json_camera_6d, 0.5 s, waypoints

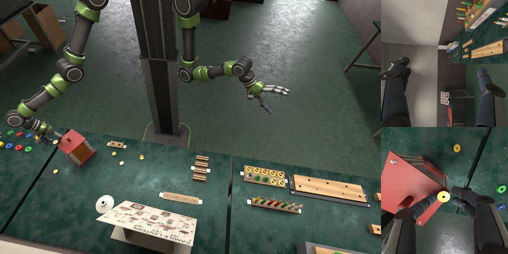R -786 84 1130, -5 59 80, -99 10 -13, 27, tips 0 -23 146, 12 21 147, -12 21 146. L 405 -114 912, 79 57 -21, -14 50 85, 126, tips 0 75 145, 12 -74 147, -12 -74 147. Base. Camera 1176, 3 -58 -81
{"right": {"position": [-0.786, 0.084, 1.130], "rotation": [0.151, 0.800, -0.580, -0.987, 0.095, -0.126], "gripper": 0.027, "thumb": [0.000, -0.023, 0.146], "index": [0.012, 0.021, 0.147], "middle": [-0.012, 0.021, 0.146]}, "left": {"position": [0.405, -0.114, 0.912], "rotation": [-0.592, 0.649, -0.477, -0.139, 0.501, 0.854], "gripper": 0.126, "thumb": [0.000, 0.075, 0.145], "index": [0.012, -0.074, 0.147], "middle": [-0.012, -0.074, 0.147]}, "base": [0.000, 0.000, 0.000]}

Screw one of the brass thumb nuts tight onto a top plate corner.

{"right": {"position": [-0.786, 0.082, 1.129], "rotation": [0.986, 0.148, -0.071, -0.162, 0.798, -0.580], "gripper": 0.028, "thumb": [0.000, -0.023, 0.146], "index": [0.012, 0.022, 0.147], "middle": [-0.012, 0.022, 0.146]}, "left": {"position": [0.405, -0.114, 0.912], "rotation": [-0.592, 0.649, -0.478, -0.140, 0.501, 0.854], "gripper": 0.126, "thumb": [0.000, 0.075, 0.145], "index": [0.012, -0.074, 0.147], "middle": [-0.012, -0.074, 0.147]}, "base": [0.000, 0.000, 0.000]}
